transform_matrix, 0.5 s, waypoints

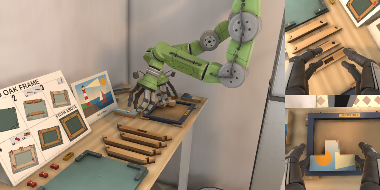R 417 -94 50, -44 0 -90, -1 100 1, 126, tips 18 -72 146, 18 72 147, -18 64 146, -18 -66 146. L 436 271 130, 24 40 -88, 86 -50 0, 49, tips 18 33 146, 18 -32 147, -18 -32 147, -18 32 147. Base. Camera -17 1226 570, 39 -86 -34, -91 -42 2
right matrix: -0.899 -0.012 -0.438 0.417 -0.013 1.000 -0.001 -0.094 0.438 0.005 -0.899 0.050; gripper: 0.126; thumb: 0.018 -0.072 0.146; index: 0.018 0.072 0.147; middle: -0.018 0.064 0.146; ring: -0.018 -0.066 0.146
left matrix: 0.445 0.863 0.238 0.436 0.764 -0.505 0.403 0.271 0.468 0.003 -0.884 0.130; gripper: 0.049; thumb: 0.018 0.033 0.146; index: 0.018 -0.032 0.147; middle: -0.018 -0.032 0.147; ring: -0.018 0.032 0.147
base: 0.000 0.000 0.000

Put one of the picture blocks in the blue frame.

right matrix: -0.899 -0.012 -0.438 0.420 -0.013 1.000 0.000 -0.095 0.438 0.006 -0.899 0.040; thumb: 0.018 -0.073 0.146; middle: -0.018 0.050 0.149; ring: -0.018 -0.053 0.149
left matrix: 0.445 0.863 0.238 0.437 0.764 -0.505 0.402 0.272 0.467 0.002 -0.884 0.130; thumb: 0.018 0.032 0.146
base: 0.000 -0.001 0.000
